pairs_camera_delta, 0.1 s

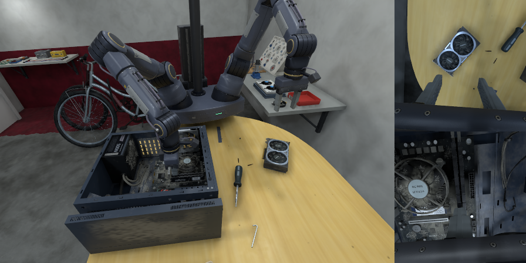R -88 159 733, 4 81 58, 8 57 -82, 0. L 347 -98 735, 4 81 58, -97 17 -17, 62. Base. Camera 633, -5 -81 -58

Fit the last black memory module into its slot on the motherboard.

R: position x=+0 y=+0 z=+0 rotation rx=-0.1 ry=+0.0 rz=+0.0 | L: position x=+0 y=+0 z=+0 rotation rx=+0.1 ry=+0.0 rz=+0.0 | base forward=+0 left=+0 turn_left=+0.0
